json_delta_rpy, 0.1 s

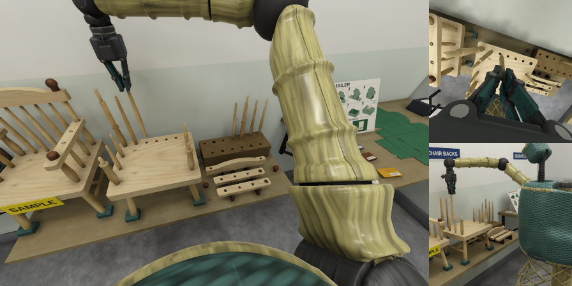R 783 32 534, 0 -1 -100, -16 -99 1, 9. Base. Head -24 43. Camera 127 -33 779, 67 -30 -68, -40 -92 0

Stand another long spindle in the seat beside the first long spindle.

{"arm": {"position": {"x": -0.4, "y": 1.1, "z": -6.0}, "grip": 0.00}}
